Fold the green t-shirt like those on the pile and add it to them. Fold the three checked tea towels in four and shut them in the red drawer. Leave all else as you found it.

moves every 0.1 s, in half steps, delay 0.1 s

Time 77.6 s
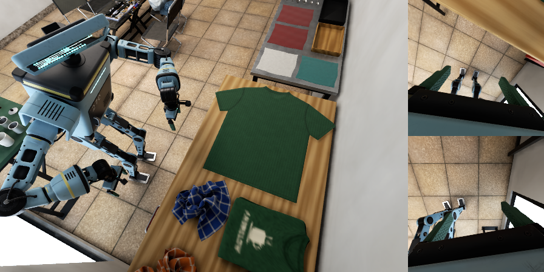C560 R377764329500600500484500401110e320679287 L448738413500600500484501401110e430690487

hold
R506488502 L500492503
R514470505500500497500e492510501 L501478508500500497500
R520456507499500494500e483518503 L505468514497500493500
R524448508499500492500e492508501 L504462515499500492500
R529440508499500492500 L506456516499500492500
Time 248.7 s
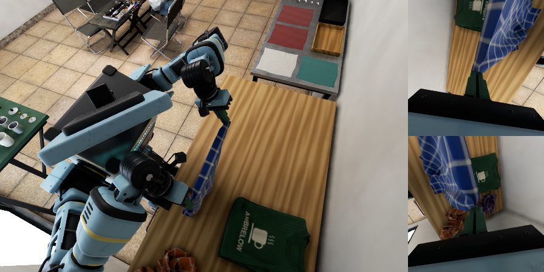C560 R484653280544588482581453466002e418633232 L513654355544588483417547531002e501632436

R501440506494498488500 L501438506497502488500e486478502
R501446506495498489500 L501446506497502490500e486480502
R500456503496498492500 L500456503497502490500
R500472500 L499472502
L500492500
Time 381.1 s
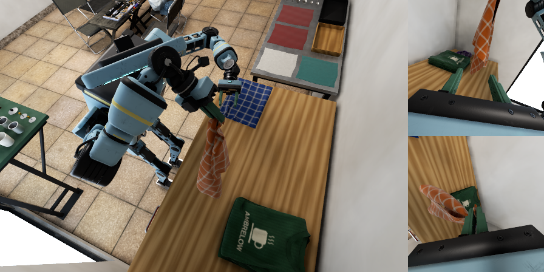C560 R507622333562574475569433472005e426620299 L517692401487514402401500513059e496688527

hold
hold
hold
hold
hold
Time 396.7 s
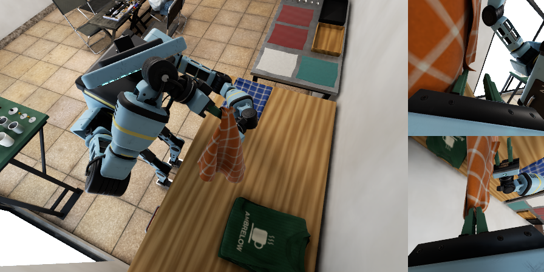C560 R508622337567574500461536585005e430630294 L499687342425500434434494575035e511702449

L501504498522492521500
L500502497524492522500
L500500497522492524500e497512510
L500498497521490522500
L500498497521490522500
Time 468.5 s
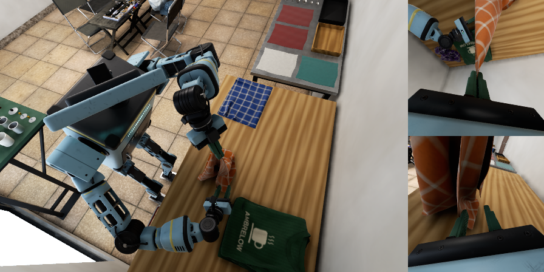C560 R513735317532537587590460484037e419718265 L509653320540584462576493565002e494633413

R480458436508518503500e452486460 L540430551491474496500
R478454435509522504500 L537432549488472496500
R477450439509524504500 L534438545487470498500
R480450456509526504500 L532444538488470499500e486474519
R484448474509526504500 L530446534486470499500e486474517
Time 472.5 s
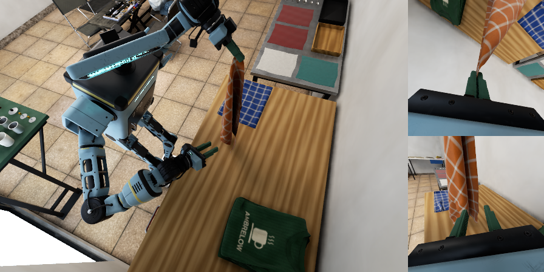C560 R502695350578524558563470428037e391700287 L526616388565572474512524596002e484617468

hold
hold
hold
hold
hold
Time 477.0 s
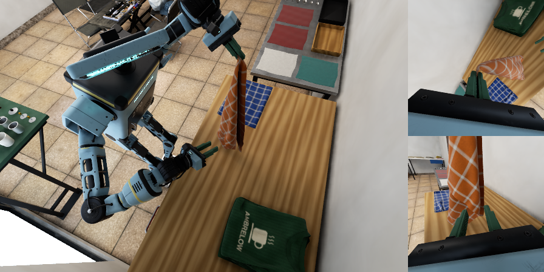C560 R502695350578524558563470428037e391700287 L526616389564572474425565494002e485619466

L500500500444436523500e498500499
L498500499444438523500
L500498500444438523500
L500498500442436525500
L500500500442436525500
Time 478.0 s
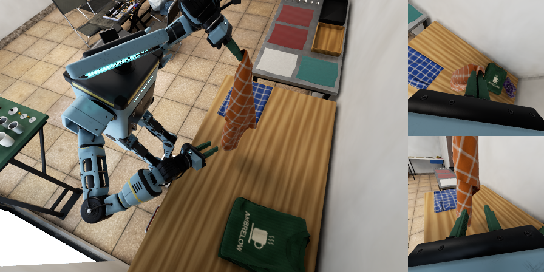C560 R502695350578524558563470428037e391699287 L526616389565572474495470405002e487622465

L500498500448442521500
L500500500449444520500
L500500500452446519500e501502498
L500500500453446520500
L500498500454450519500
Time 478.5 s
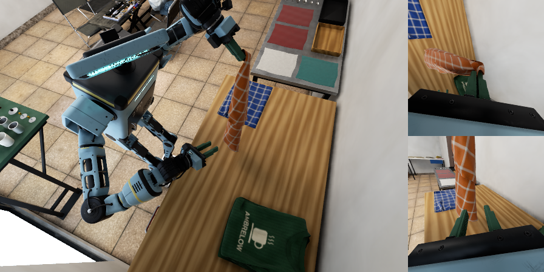C560 R502695350578524558563470428037e391699287 L526616389565572474548435441002e488624464

L500500500458452517500
L500500500462456515500
L500500500464460516500
L500500500466464513500
L500500500472468512500
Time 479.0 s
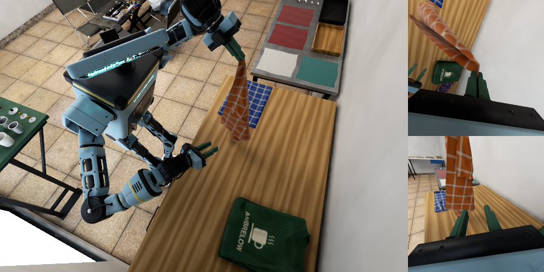C560 R502695350578524558563470428037e391699287 L526616389564572474573432494002e489625462

L500500500483480507500
hold
hold
hold
hold
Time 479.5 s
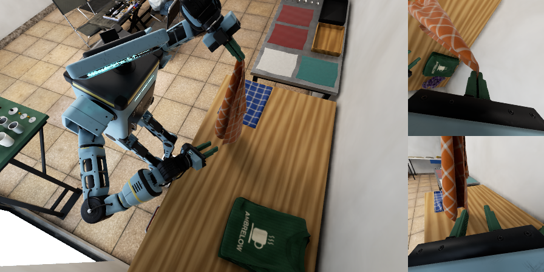C560 R502695350578524558563470428037e391699287 L526616389565571474576435511002e489626462

hold
hold
hold
hold
hold
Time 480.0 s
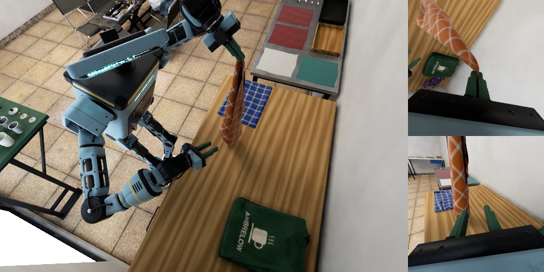C560 R502695350578524558563470428037e391699287 L526616389565571474576435510002e489626462

hold
hold
hold
hold
hold
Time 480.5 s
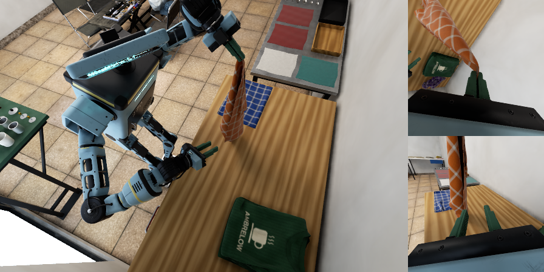C560 R502695350578524558563470428037e391699287 L526616389565571474576435510002e489626462

hold
hold
hold
hold
hold
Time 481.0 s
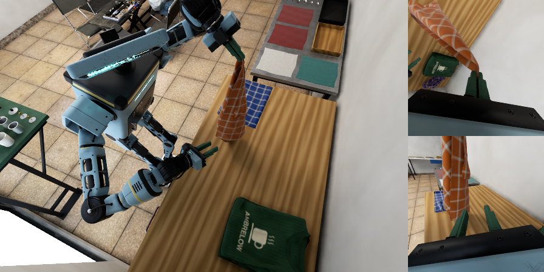C560 R502695350578524558563470428037e391699287 L526616389565571474576435510002e489626462

hold
hold
hold
hold
hold
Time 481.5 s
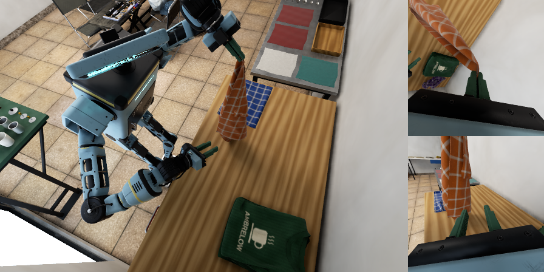C560 R502695350578524558563470428037e391699287 L526616389565571474576435510002e489626462

hold
hold
hold
hold
hold
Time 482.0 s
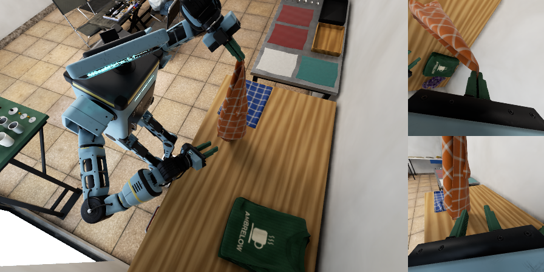C560 R502695350578524558563470428037e391699287 L526616389565571474576435510002e489626462

hold
hold
hold
hold
hold
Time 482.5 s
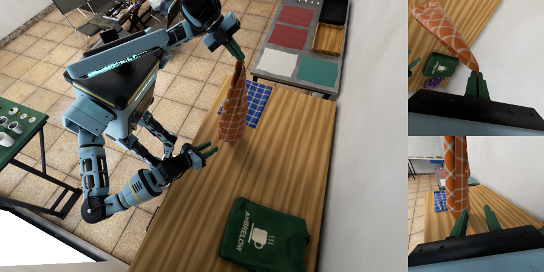C560 R502695350578524558563470428037e391699287 L526616389565571474576435510002e489626462

hold
hold
hold
hold
hold
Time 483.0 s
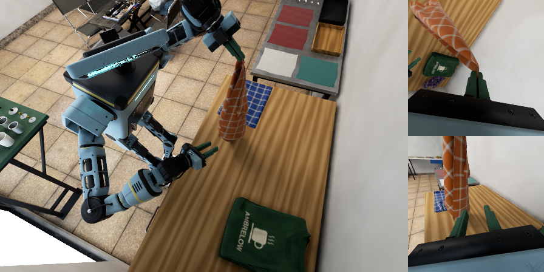C560 R502695350578524558563470428037e391699287 L526616389565571474576435510002e489626462

hold
hold
hold
hold
hold
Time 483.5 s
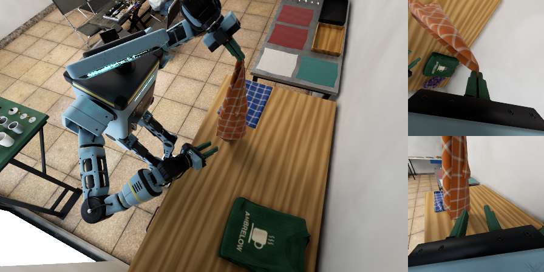C560 R502695350578524558563470428037e391699287 L526616389565571474576435510002e489626462

hold
hold
hold
hold
hold
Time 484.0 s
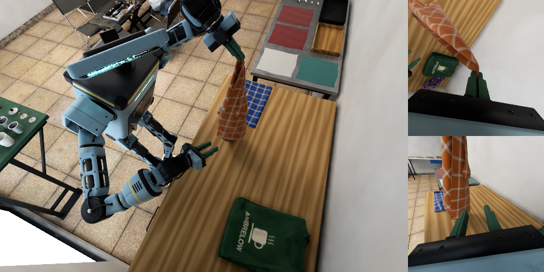C560 R502695350578524558563470428037e391699287 L526616389565571474576435510002e489626462

hold
hold
hold
hold
hold
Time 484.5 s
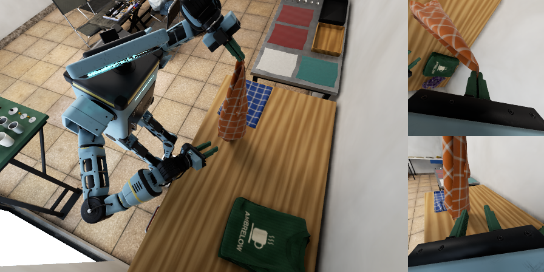C560 R502695350578524558563470428037e391699287 L526616389565571474576435510002e489626462

hold
hold
hold
hold
R504498515500504500500
R508494530500508503500
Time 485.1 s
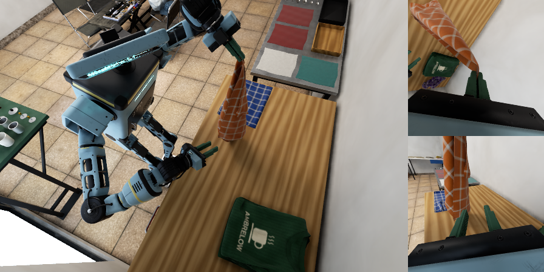C560 R502695350578524557562470428037e391699287 L526616389565571474576435510002e489626462

R511492543500512503500
R513494544500514503500
R517494544503516502500
R522494545503518502500
R524494545500518503500
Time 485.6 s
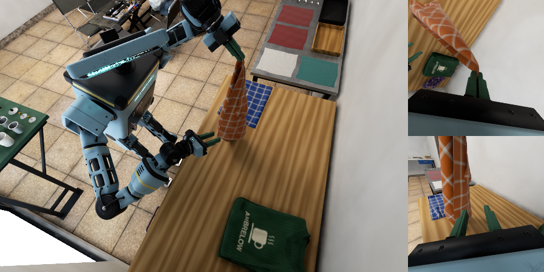C560 R506693362584526548554473420037e400705292 L526616389565571474576435510002e489626462

R526496543500520503500
R529498538502520504500
R533500533502518504500
R543504526500516503500
R554508521498514503500
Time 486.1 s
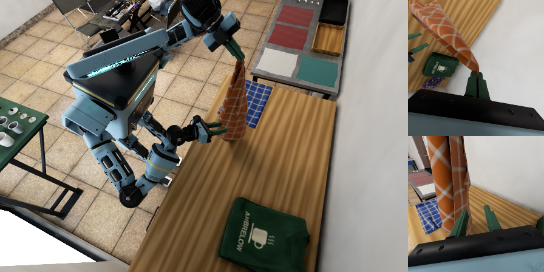C560 R514692373590528533540476412037e416714305 L526616389565571474576435510002e489626462

R552508520498512503500
R544504522498512503500
R529504528499508502500
R515500533500504500500e529498528
R510500534500504500500 Le496494505
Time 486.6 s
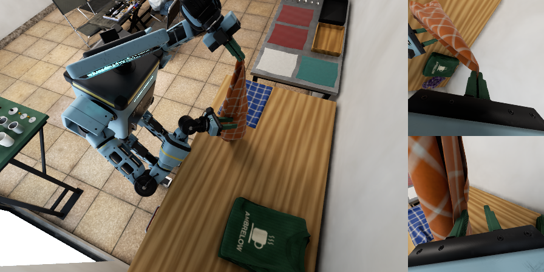C560 R526694380592531523531475408037e429715317 L526616389565571474576435510002e489626462

R508500530
R503498520
hold
hold
hold
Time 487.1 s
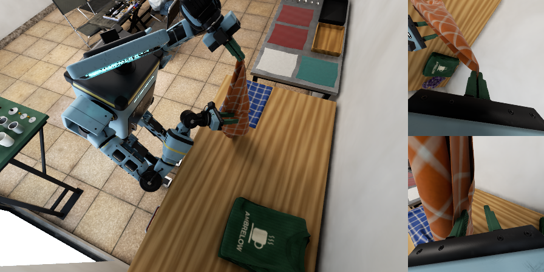C560 R527694385593531522530475408037e433715322 L526616389565571474576435510002e489625462

hold
hold
hold
hold
hold
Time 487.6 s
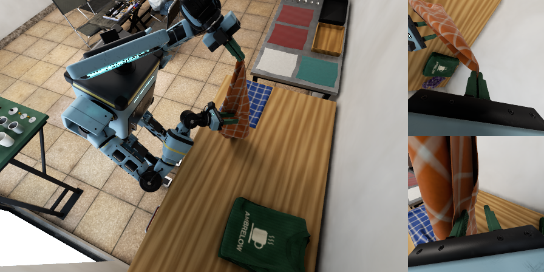C560 R527694385593531522530475408037e433715322 L526616389565571474576435510002e489625462

hold
hold
hold
hold
hold
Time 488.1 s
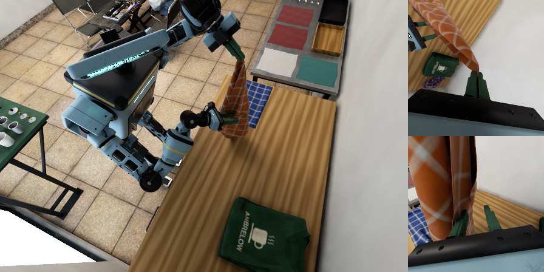C560 R527694385593531522530475408037e433715322 L526616389565571474576435510002e489625462

hold
hold
hold
hold
hold
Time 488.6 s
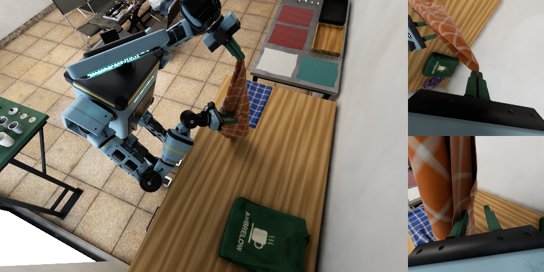C560 R527694385593531522530475408037e433715322 L526616389565571474576435510002e489625462

hold
hold
hold
hold
hold
hold
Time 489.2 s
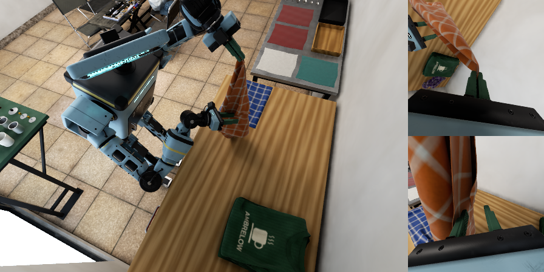C560 R527694385593531522530475408037e433715322 L526616389565571474576435510002e489625462

hold
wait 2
R497498493504502501500
R497496488508502503500
R495494486508502503500
R494490488510504503500
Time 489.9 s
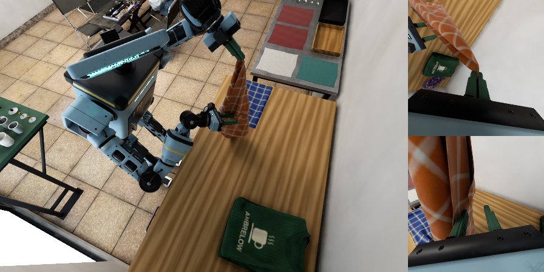C560 R526694383592531522530478407037e432716321 L526616389565571474576435510002e489625462

R493488493512506504500
R495486496509506504500
R497486498508508506500
R497486500510508507500
R498490503510510507500
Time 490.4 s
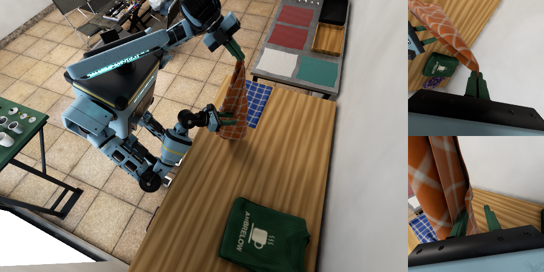C560 R525690381592533520525488404037e433716322 L526616389565571474576435510002e489625462

R500494507508510506500
R501498513508508506500
R503500517506508505500
R503500517505508504500
R503500517505506504500
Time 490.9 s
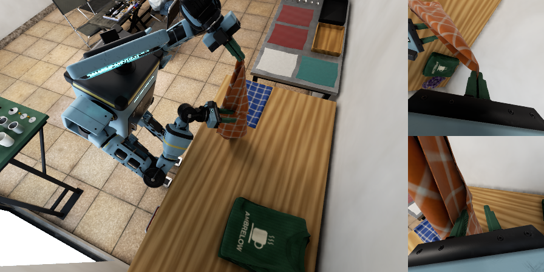C560 R525689384592537515517497402037e437715328 L526616389565571474576435510002e489625462

hold
R500500503
hold
hold
hold
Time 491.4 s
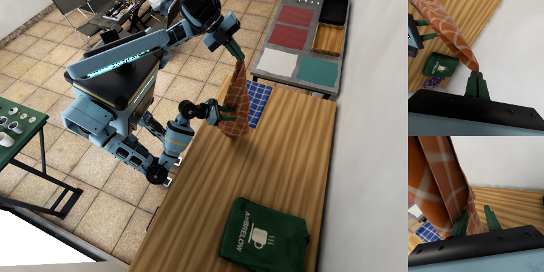C560 R525689386592538513515500401037e438715330 L526616389565571474576435510002e489625462

hold
hold
hold
hold
hold
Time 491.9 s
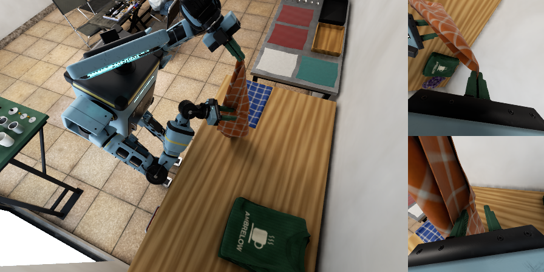C560 R525689386592538513515500401037e438715330 L526616389565571474576435510002e489625462

hold
hold
hold
hold
hold
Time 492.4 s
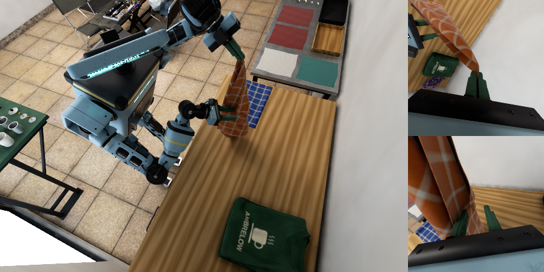C560 R525689386592538513515500401037e438715330 L526616389565571474576435510002e489625462

hold
hold
hold
R504502501498498499500
R510506503494498498500
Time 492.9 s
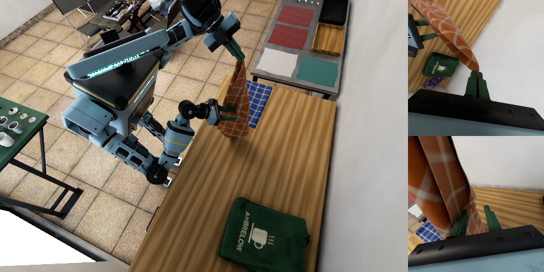C560 R525689386592538514515499401037e438715330 L526616389565571474576435510002e489625462

R514508501488496499500
R514508501488494499500
R514510501488496499500
R517508500487496498500
R517506500490496497500
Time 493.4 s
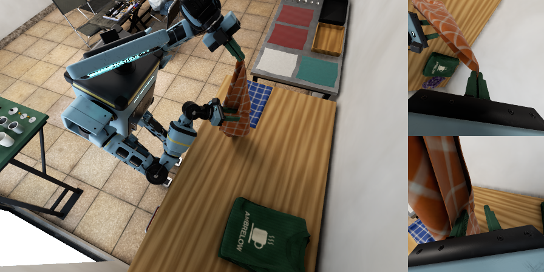C560 R529691387592538513519489402037e439714330 L526616389565571474576435510002e489625462

R514506501491496499500
R512504501
R509504501
hold
hold
